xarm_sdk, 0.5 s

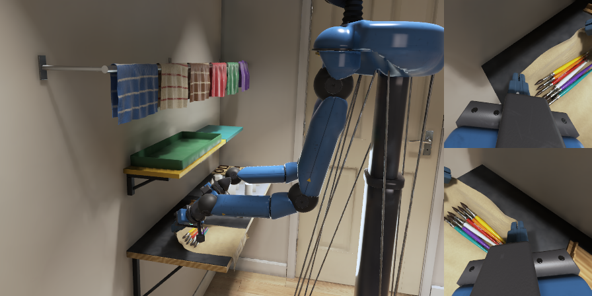R 610 -74 841, 70 34 -62, 62 -72 31, 2. L 613 131 842, 69 -37 -62, -65 -69 -31, 2. Base. Camera 106 1441 1468, 24 -95 -22, -97 -25 2
right.set_servo_cartesian([609.5, -74.4, 841.4, 153.4, -45.8, 60.8])
right.set_gripper_position(17)
left.set_servo_cartesian([613.3, 130.8, 841.8, -153.4, -45.7, -62.9])
left.set_gripper_position(16)
base.move(0.0, 0.0, 0.0)

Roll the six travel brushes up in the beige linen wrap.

right.set_servo_cartesian([637.8, -72.4, 842.4, 153.4, -45.8, 60.4])
right.set_gripper_position(13)
left.set_servo_cartesian([640.9, 131.3, 842.0, -153.4, -45.6, -62.9])
left.set_gripper_position(12)
